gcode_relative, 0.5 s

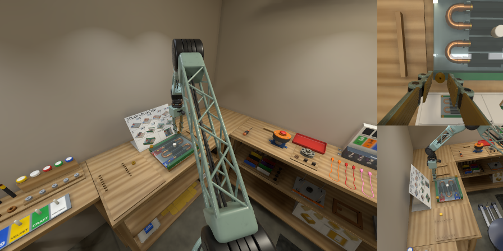R 799 -479 93, 0 0 -100, 15 99 0, 40. Base. Camera 43 147 759, 60 -60 -53, -71 -71 0

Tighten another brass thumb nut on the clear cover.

G91 G1 X0.0 Y0.0 Z-1.9
